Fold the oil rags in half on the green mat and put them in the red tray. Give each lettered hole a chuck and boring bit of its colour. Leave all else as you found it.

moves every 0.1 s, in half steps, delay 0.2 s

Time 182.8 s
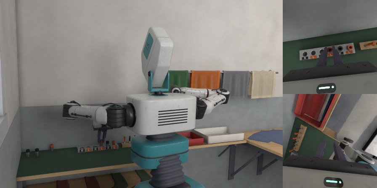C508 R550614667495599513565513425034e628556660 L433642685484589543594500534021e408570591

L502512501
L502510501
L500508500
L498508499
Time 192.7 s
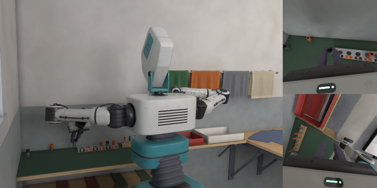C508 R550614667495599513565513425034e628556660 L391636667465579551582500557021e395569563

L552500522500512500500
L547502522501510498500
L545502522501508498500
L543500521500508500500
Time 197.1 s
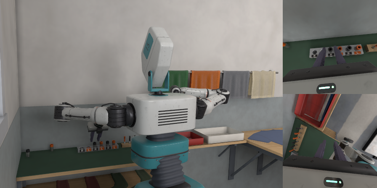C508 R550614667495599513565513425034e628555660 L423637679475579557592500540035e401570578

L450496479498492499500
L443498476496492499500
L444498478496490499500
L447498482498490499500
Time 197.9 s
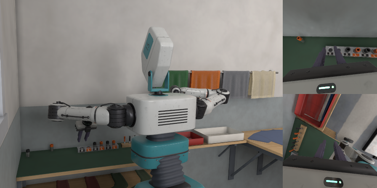C508 R550614667495599513565513425034e628555660 L404635671470581550586500551035e397567568

L440500490499490497500
L440500490496490499500
L442500490496488499500
L443500493498488499500
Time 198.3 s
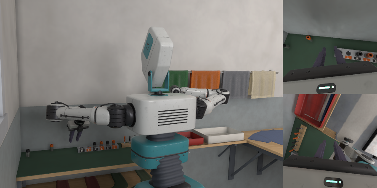C508 R550614667495599513565513425034e628555660 L389635668468583545581499559035e396567565

L443502493498490499500
L444502496498490499500
L443500497498490499500
L444502500498490499500
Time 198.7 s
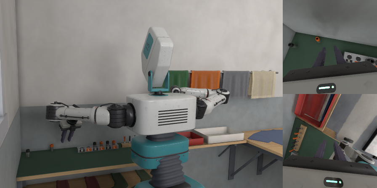C508 R550614667495599513565513425034e628555660 L378635666465584541576500565035e395567564

L445504504498490499500
L445506509500492500500
L451506509500492500500
L460510510498492499500
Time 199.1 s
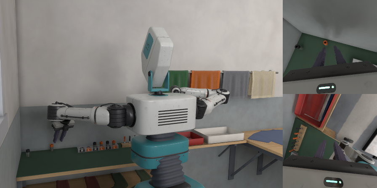C508 R550614667495599513565513425034e628555660 L364636666463585537571500571035e396567567

L470514512500494500500
L479518511
L483522511
L488530510
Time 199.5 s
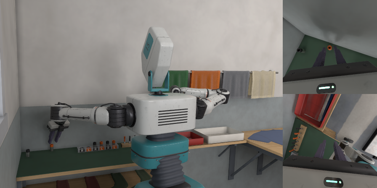C508 R550614667495599513565513425034e628555660 L356639668462586535567500574035e398569572

L492534510
L495530509
L496518505500498500500
hold
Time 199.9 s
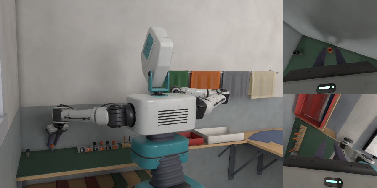C508 R550614667495599513565513425034e628555660 L353645671462586535567500574035e400572576

hold
hold
L500500500500500500465
L500500500
hold
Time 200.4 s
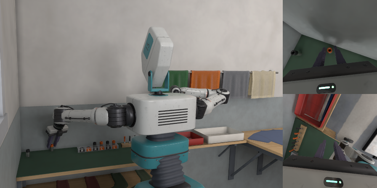C508 R550614667495599513565513425034e628555660 L353646671461586535566500575035e400573577

hold
hold
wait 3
L503486499
L504472495
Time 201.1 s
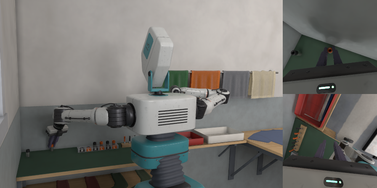C508 R550614667495599513565513425034e628555660 L353646671461586535566500575021e400573577

L507464494
L510468495
L517476494500504500500
L527482496500508500500
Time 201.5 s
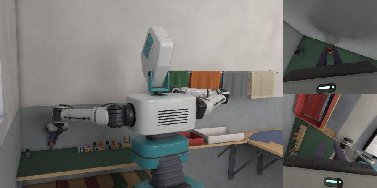C508 R550614667495599513565513425034e628555660 L354642670462586535566500575021e399571575

L538486495500510500500
L548486497500512500500
L558488499500512500500
L562492500498512499500
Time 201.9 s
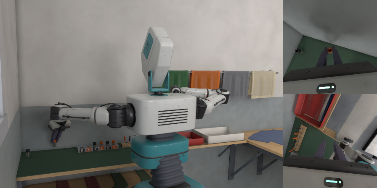C508 R550614667495599513565513425034e628555660 L360637669463585537570500571021e398569571

L559498501498512499500e498490495
L558500505501512498500
L559500508500514500500
L559500508500514500500
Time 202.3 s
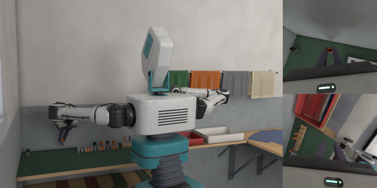C508 R550614667495599513565513425034e628555660 L373636669467586539576500565021e397567568

L559500508500514500500
L559500508500512500500
L559500508501512498500
L557500509501512498500
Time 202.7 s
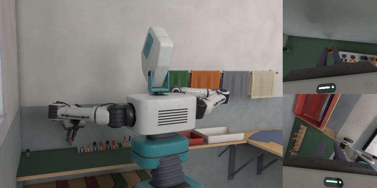C508 R550614667495599513565513425034e628555660 L386636671471585543583500556021e397567568

L552500509500512500500
L550502510500512500500
L547502512500512500500
L543502512500510500500
